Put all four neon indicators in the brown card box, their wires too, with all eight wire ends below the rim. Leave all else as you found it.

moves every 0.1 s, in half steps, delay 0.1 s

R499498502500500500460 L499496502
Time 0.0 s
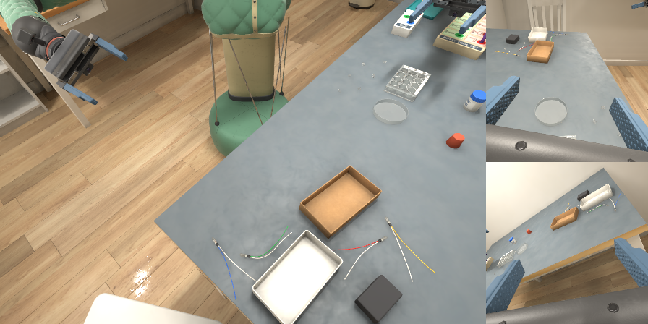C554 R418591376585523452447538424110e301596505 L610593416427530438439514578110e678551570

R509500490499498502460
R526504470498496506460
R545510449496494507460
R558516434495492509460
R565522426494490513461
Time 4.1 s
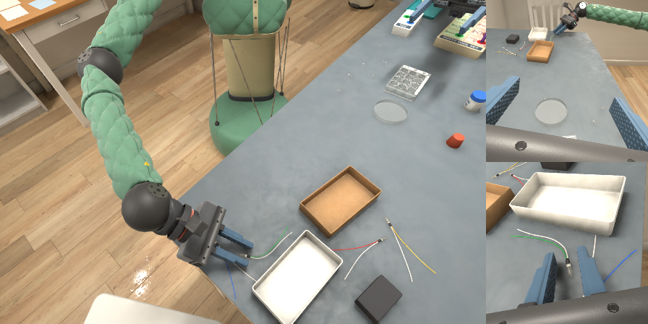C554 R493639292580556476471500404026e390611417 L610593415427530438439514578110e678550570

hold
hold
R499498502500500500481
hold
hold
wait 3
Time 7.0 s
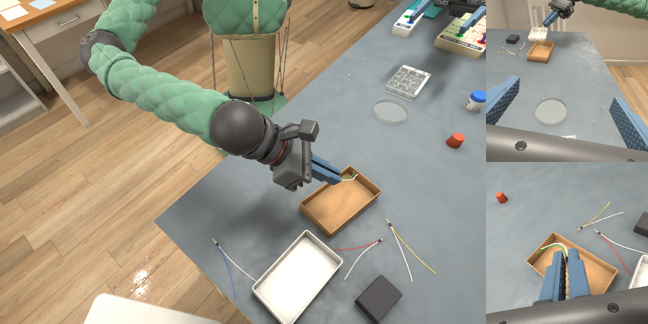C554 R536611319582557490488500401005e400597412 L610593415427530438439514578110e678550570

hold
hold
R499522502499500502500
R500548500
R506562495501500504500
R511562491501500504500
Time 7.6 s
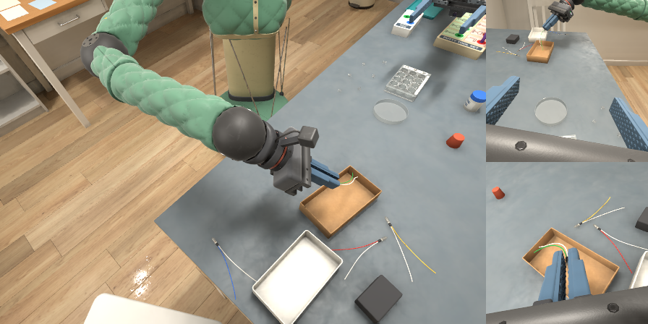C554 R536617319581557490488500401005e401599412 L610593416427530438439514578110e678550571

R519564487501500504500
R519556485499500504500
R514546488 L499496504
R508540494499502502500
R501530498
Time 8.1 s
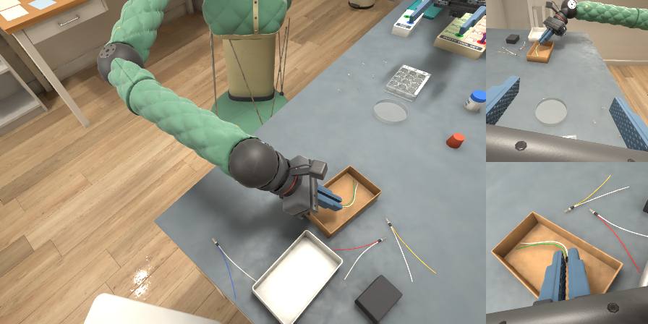C554 R541633315579560491489500401005e409606412 L610593415427530438439514578110e678550570

R500518500500500500508
R498506501 L498496501
R499500504
hold
hold
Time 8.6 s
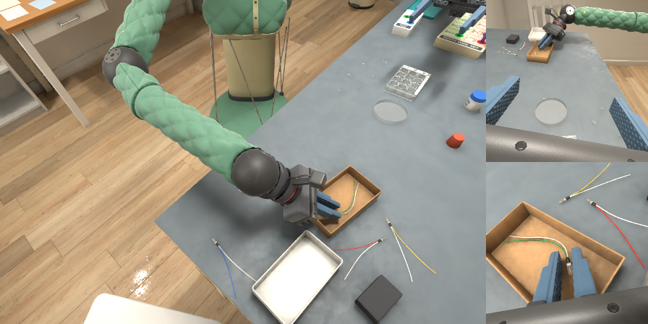C554 R541638315579560491488500401013e410608412 L610593415427530438439514578110e678550570

hold
R498472501
R503448497499500502513
R522436482500498506500 L499496504
R546442466501498511500
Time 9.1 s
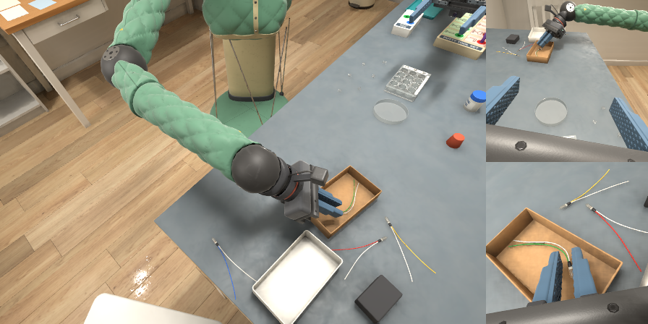C554 R541634314579561491488500401013e410606411 L610593415427530438439514578110e678550570

R563462452500498513500
R565488447500498513500
R556504454501498511500
R539512470500500508500
R517506486499500504500
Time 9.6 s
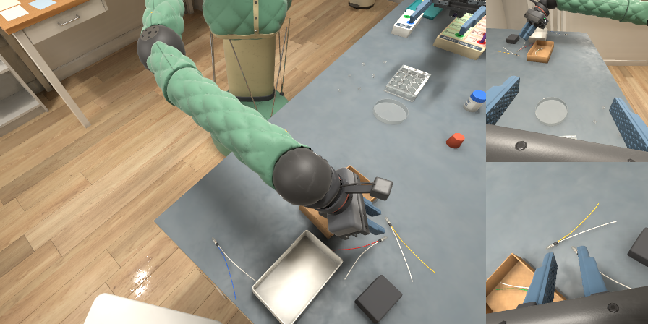C554 R557627302572569494491501400026e443593409 L610593415427530438439514578110e678550570

L497496503
hold
hold
R510520503 L499496502
R520542502
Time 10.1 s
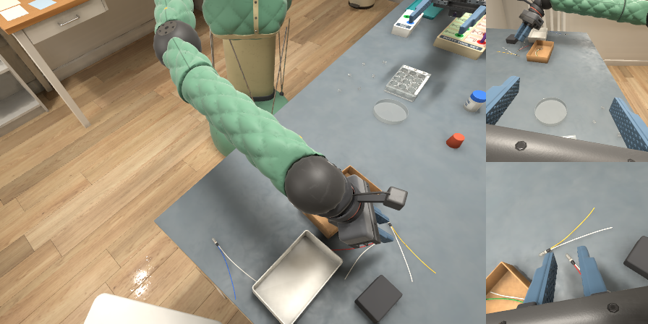C554 R559628300571570494491500400026e450592410 L610593416427530438439514578110e678550571

R519546506 L499498502
R511534505
R502524507
R500514508
hold
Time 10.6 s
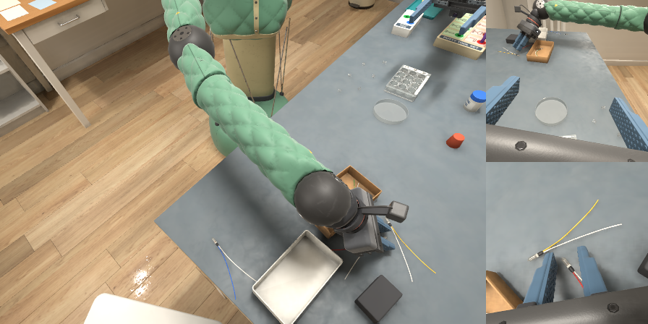C554 R564639299571570494491500400026e458597412 L610593415427530438439514578110e678550570

R498498506 L498496501
R498496506500500500480
hold
hold
hold
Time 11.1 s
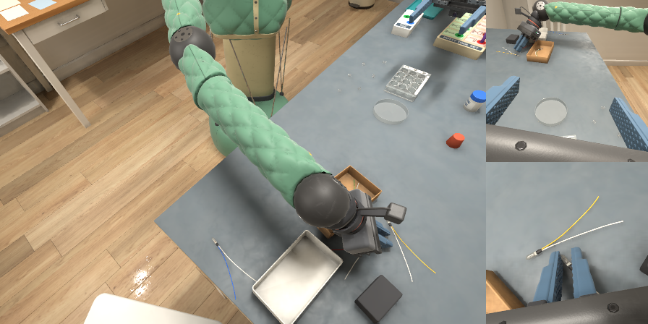C554 R563640299571570494491500400005e458597412 L610593415427530438439514578110e678550570

hold
hold
R496472505
R496446505
R496422507499498498500 L499496504
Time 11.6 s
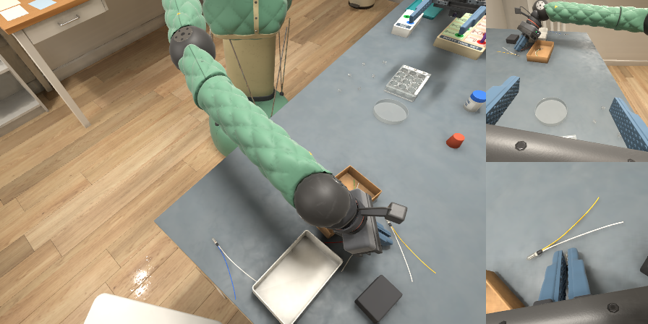C554 R564639299571570494491501400005e458596412 L610593415427530438439514578110e678550570

R496410513499498496500
R497404524499496489500
R493410537498492485500
R491428558499492483500
R492444575499492483500 L498496501
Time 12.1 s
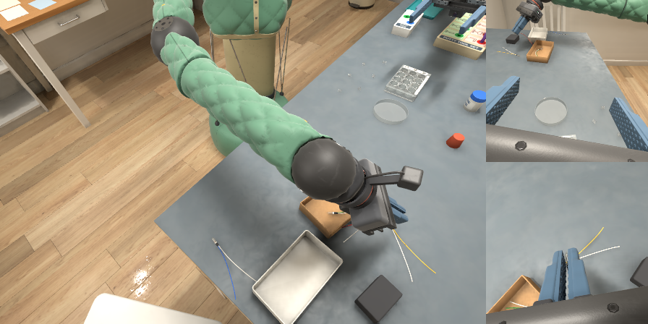C554 R563617304576565496495500400005e447590409 L610593416427530438439514578110e678550571

R490470572500492485500e436524497
R493490558501494490500
R496498534500496494500
L499498502
hold
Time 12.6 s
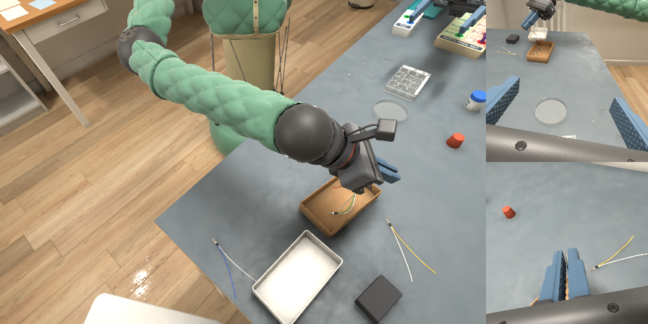C554 R561610319582557499500499400005e427594408 L610593416427530438439514578110e678550571

R499498504
hold
hold
hold
R501496502
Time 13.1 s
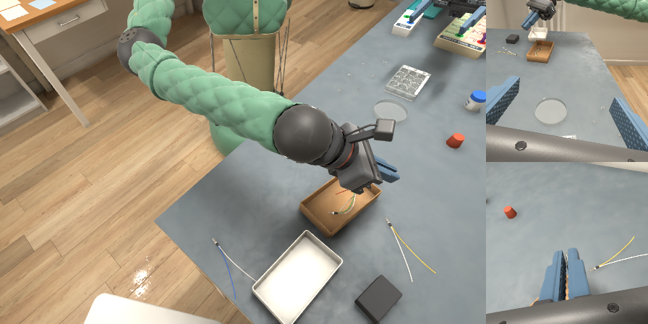C554 R561610319583556500500500400005e427594408 L610593415427530438439514578110e678550570

hold
L498496501
hold
hold
hold
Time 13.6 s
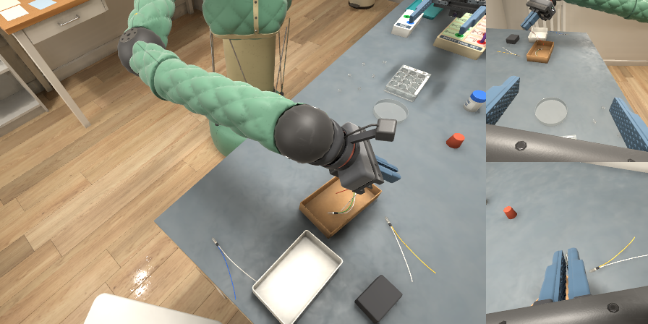C554 R562610319583556500500500400005e427594408 L610593415427530438439514578110e678550570

R499528502501500504500
R497558503501500509500
R493572510500500513500
R484566518500500515500
R477562528500500515500
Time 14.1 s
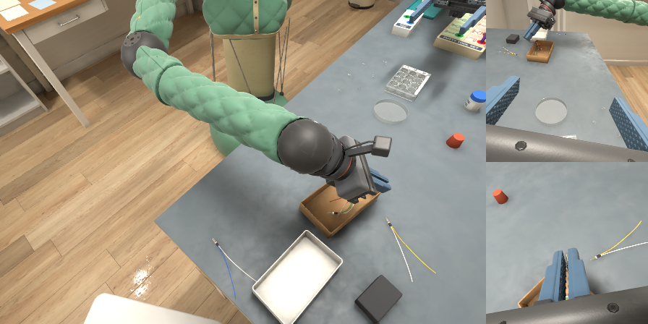C554 R561622320578562500500500400005e428597409 L610593415427530438439514578110e678550570

R473554534498500512500
R477548528500500508500
R488540517
R495530509499500502500
R497520503499500502508
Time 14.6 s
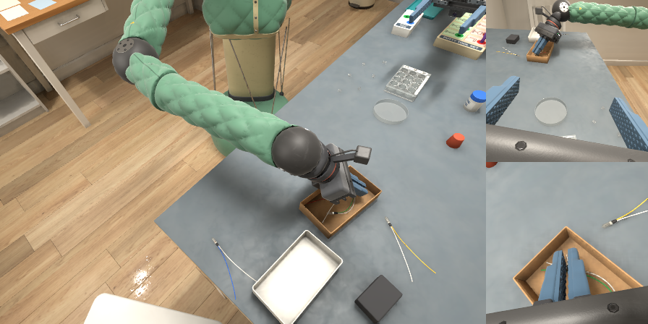C554 R557637326573568500500500400005e421601409 L610593416427530438439514578110e678550570

hold
L499496504
hold
hold
L498496501
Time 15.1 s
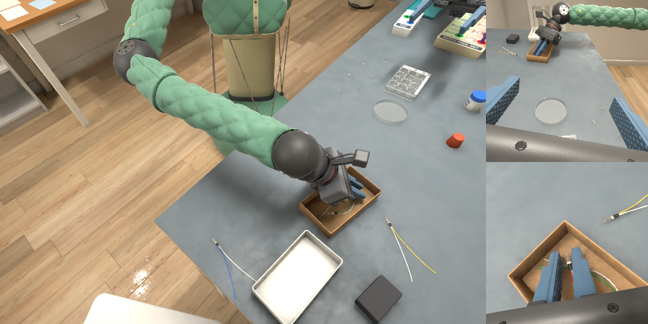C554 R556639326573569500500500400013e421603410 L610593416427530438439514578110e678550571

hold
hold
hold
R495472503
R485448500501504498513
R454442488499512498500
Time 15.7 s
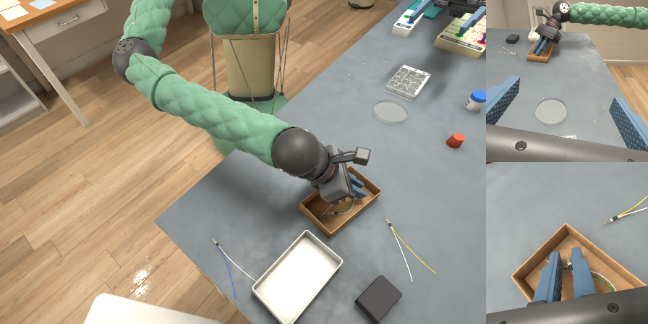C554 R556635326573569500500500400013e420602410 L610593415427530438439514578110e678550570

R423454478497520497500
R402464472497526495500
R400476471498530493500
R398484471498532493500
R401486474497530495500
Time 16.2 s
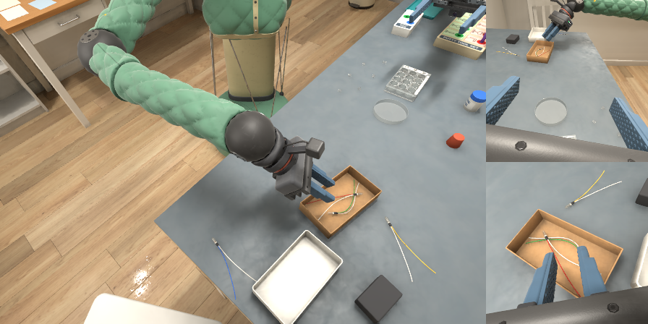C554 R534626319573565482477498403026e400596412 L610593416427530438439514578110e678550571

R398488471497530495500e432484517
R398490471497530495500
R396494470497530495500
R396498472499530496500
R394498470497532495500
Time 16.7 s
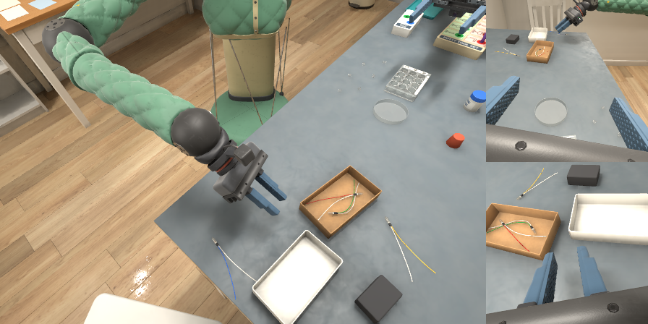C554 R506624311568561460451498413026e378591418 L610593415427530438439514578110e678550570

R396500470497532495500
R396504470497532495500
R401508474497530495500e460496521
R415512478497526495500e467500519
R438512485499518496500e482506511
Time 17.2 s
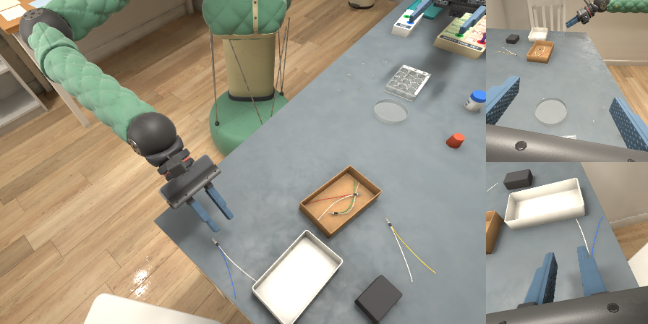C554 R479626303556557440428499431026e361588426 L610593415427530438439514578110e678550570

R469508493501510498500
R488500498
R499498502
hold
R499500502
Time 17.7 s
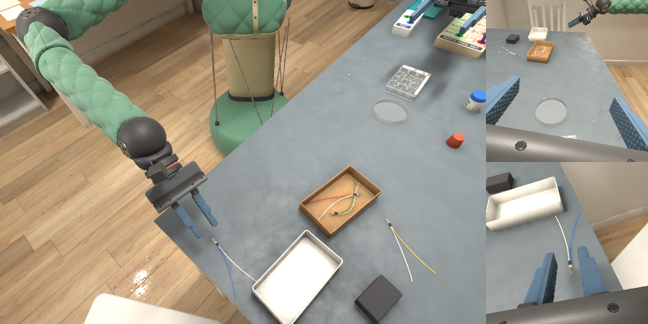C554 R473628301553557437423500436026e358588429 L610593415427530438439514578110e678550570

R506518495
R514536490
R516544490
R509536492
R502526499
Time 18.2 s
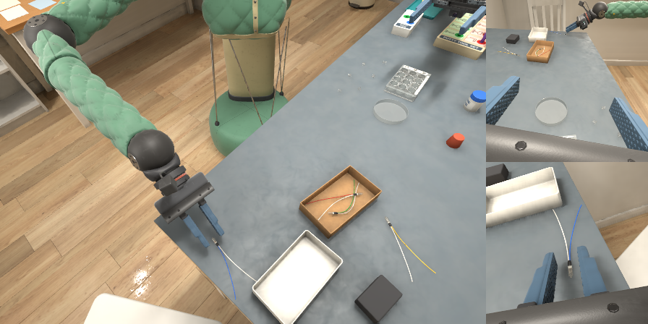C554 R476636299553557437423500436026e361592427 L610593415427530438439514578110e678550570

R499516502
hold
R499498502
R499496502498500499480
hold
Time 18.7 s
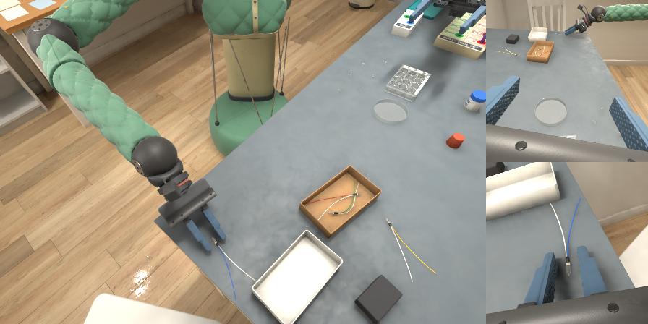C554 R476640298553557437423500436026e362595427 L610593416427530438439514578110e678550570

hold
hold
hold
hold
R499470504
R501442504e506472494
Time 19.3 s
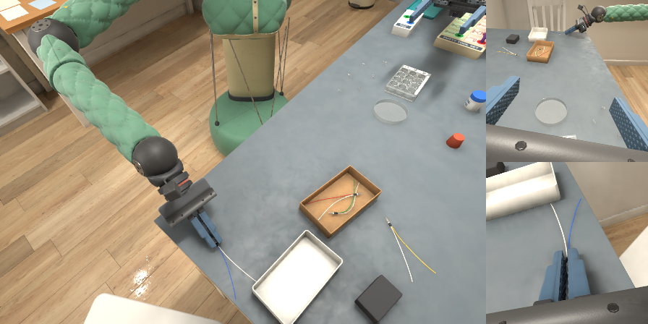C554 R476639298553556437423500436005e362595427 L610593415427530438439514578110e678550570

R506418506500506500500
R517412512500514500500
R537422522500522500500
R556444530500530500500
R567460535500536500500
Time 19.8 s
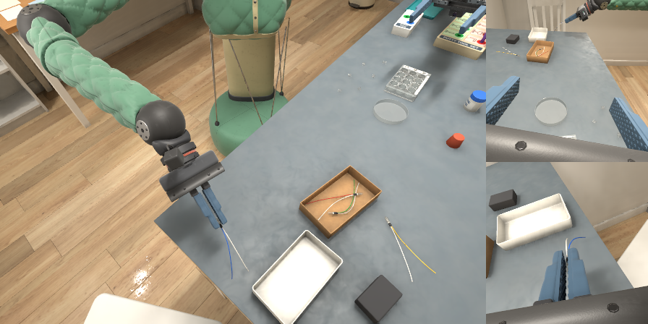C554 R482619302545556431416500446005e363585426 L610593416427530438439514578110e678550571

R569470536500536500500e567494466
R570474538500536500500
R574478539500536500500
R572482539499536502500
R573486541499536502500e597494465
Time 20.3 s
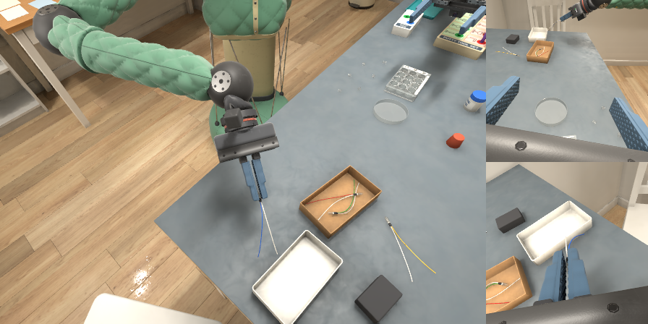C554 R502613311520556420403500476005e378583418 L610593415427530438439514578110e678551570

R571490541500536500500e604492467
R573492541500536500500e616494469
R572494539500536500500e621498472
R571494541500536500500
R573492541500536500500
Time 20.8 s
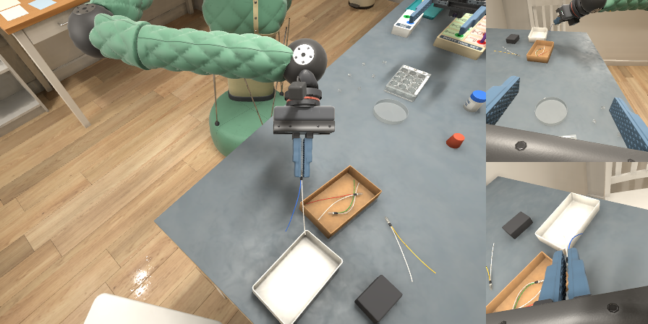C554 R522611321492556418401500510005e404580410 L610593415427530438439514578110e678550570

R571496541500536500500e626480491
R571498541500536500500e633460497
R569496540499534502500e632444505
R560500535500528500500e620448510
R540498525500522500500e595460512
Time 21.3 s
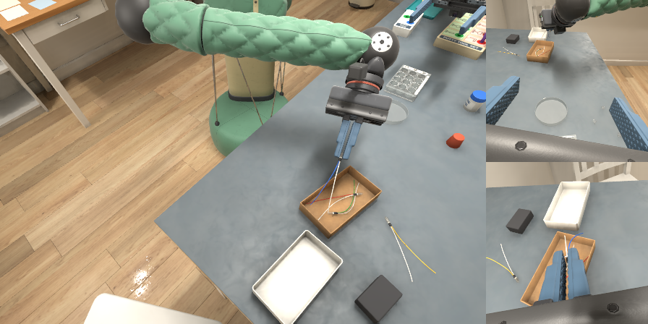C554 R542611331466556424409500541005e436571408 L610593415427530438439514578110e678550570

R519498514502512501500e556484509
hold
hold
hold
hold
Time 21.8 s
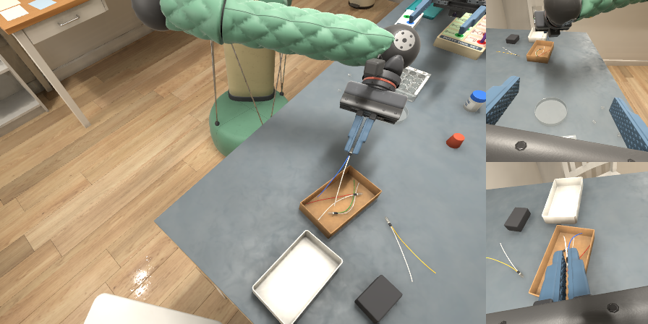C554 R545611333460556428412500548005e446565410 L610593415427530438439514578110e678550570

R501522502
R501550498
R502564488
R503564476
R505560464
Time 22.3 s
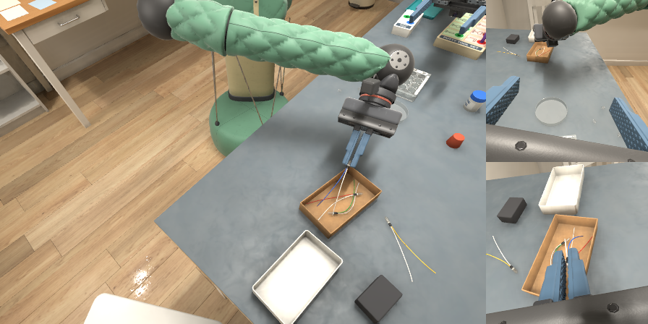C554 R546622331460557428412500548005e448570409 L610593415427530438439514578110e678550570

R507554456 L499496504
R504548466
R502540480
R500526494
R498518499498500499508
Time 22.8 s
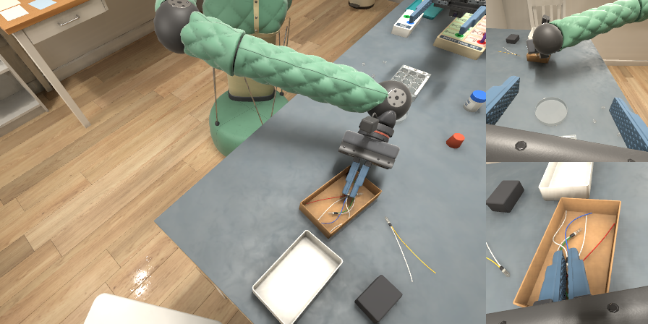C554 R548636322460557428412499548005e454580410 L610593415427530438439514578110e678550570

R498506501
hold
hold
hold
hold
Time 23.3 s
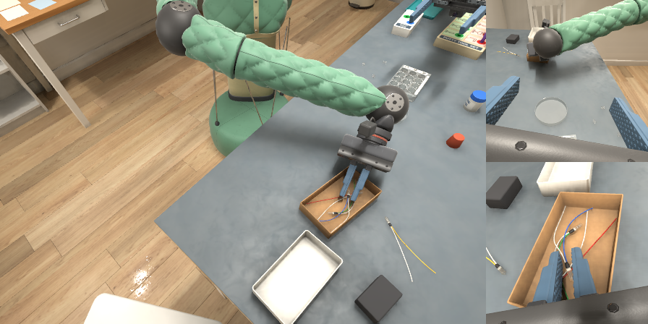C554 R548638322460556428412500548013e455582410 L610593416427530438439514578110e678550570

hold
hold
hold
hold
hold
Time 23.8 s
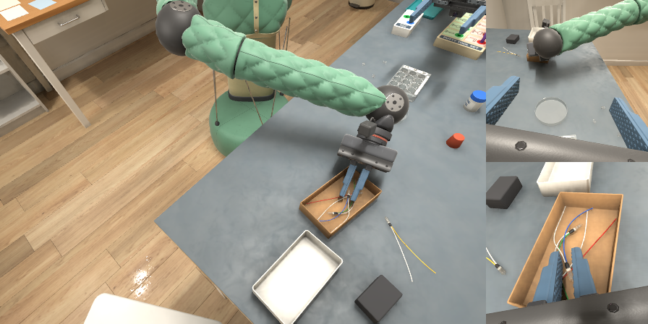C554 R548638322460556428412500548013e455582410 L610593416427530438439514578110e678550570

hold
hold
hold
hold
hold
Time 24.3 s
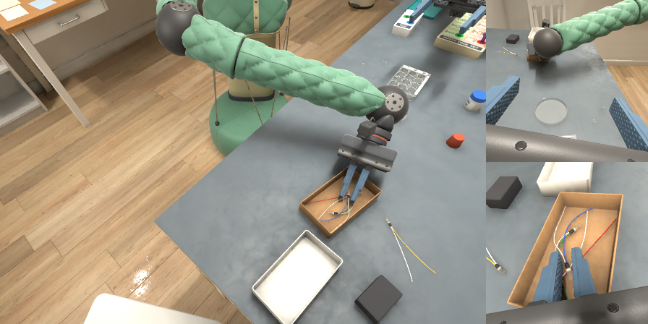C554 R548638322460556428412500548013e455582410 L610593416427530438439514578110e678550570

hold
R498472501501498498500
R501448498502492499500
R515440492507482498500
R531450487511472497513
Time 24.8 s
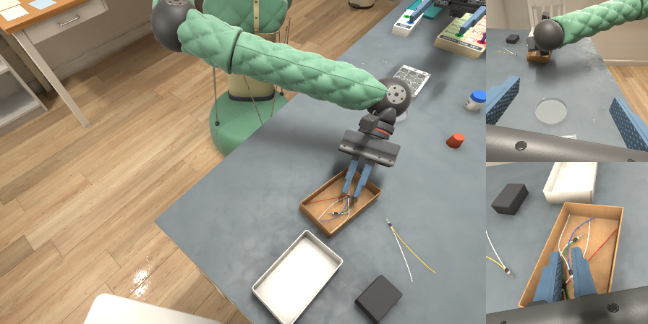C554 R548632322463557427410500544013e453579410 L610593415427530438439514578110e678550570

R542464477511466497500
R550480474512464495500
R554492473514464496500
R552500472512466495500
R544506478509470497500
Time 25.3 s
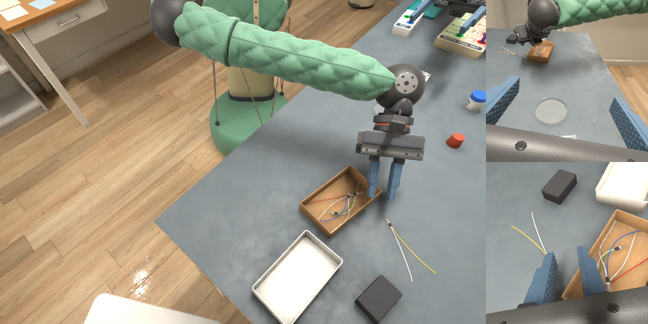C554 R561626315488567427401499515026e453576410 L610593415427530438439514578110e678550570

R529510486507478498500
R514506496502488499500
R502502501501496498500
hold
hold
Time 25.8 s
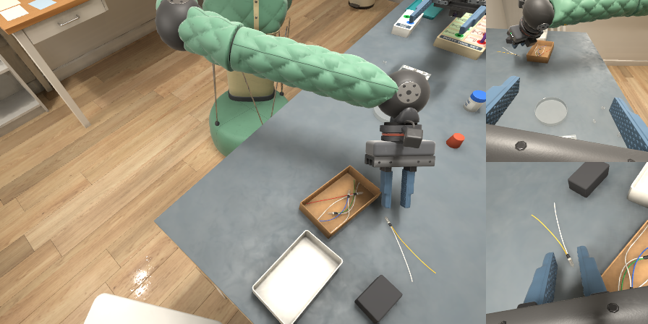C554 R567628312499570429400500502026e455578410 L610593416427530438439514578110e678550570

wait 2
R499518489
R500540479
R501546482
R501534490
R499524496
